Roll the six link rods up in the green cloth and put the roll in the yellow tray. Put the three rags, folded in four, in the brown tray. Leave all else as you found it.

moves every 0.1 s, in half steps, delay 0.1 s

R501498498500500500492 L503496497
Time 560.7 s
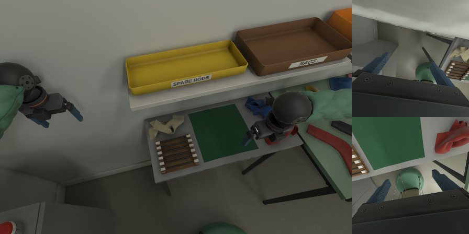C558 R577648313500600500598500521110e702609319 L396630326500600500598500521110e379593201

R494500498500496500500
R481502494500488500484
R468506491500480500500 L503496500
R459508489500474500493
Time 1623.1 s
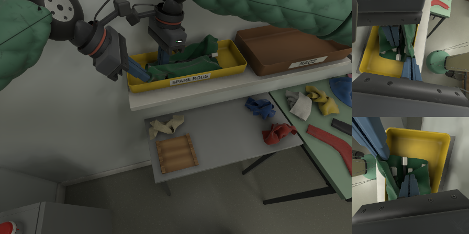C558 R489587346480597488447500585002e623549322 L481579330555583513523500403002e387541213

hold
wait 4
R501492498502502501500
R502484501506504502500
R500474503507508504500
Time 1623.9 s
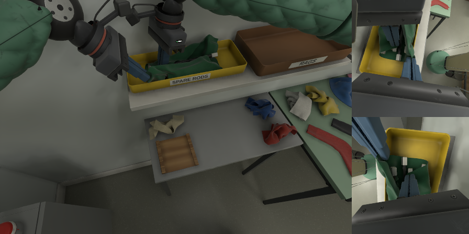C558 R489587346479597488448499585002e624549323 L481579330555583513523500403002e387541213

R499468504509510505500
R499468504510510506500
R499472507510510506500
R498476509512512508500
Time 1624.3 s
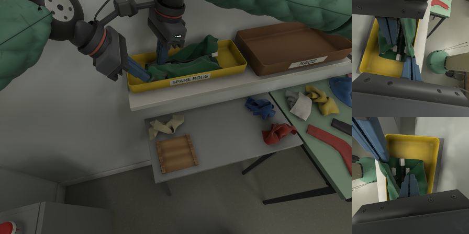C558 R488581348475597497453491588002e625546323 L481579330555583513523500403002e387541213

R496478510515512507500
R495480515518514510500
R494480516519516511500
R493480518521516510500
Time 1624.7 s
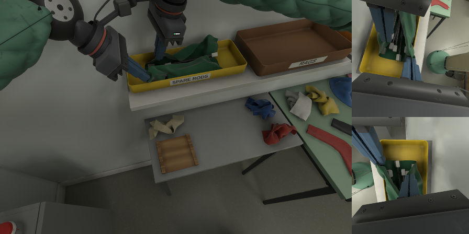C558 R487578350471595507461481590002e627545323 L481579330555583513523500403002e387541213

R493482518522516508500e492490501
R493486518522514508500e492492501
R493490518521514510500e489496501
R493494520519514509500e484504500
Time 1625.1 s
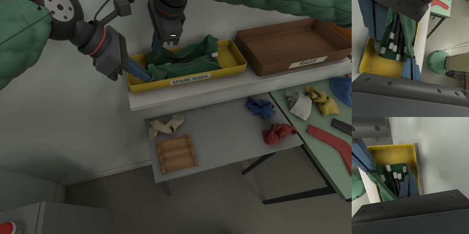C558 R485575355466590527474463589002e629542324 L481579330555583513523500403002e387541213

R493496520516514506500
R493500520516512506500
R494502519517512504500
R494502519517512504500
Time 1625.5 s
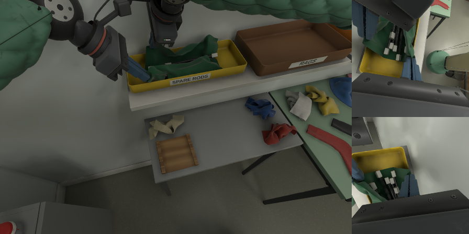C558 R483575360465584541485452586002e627542324 L481579330555583513523500403002e387541213

R493502518515512505500
R495502515512510505500 L503496497
R499500510509506502500
R500498506506504502500
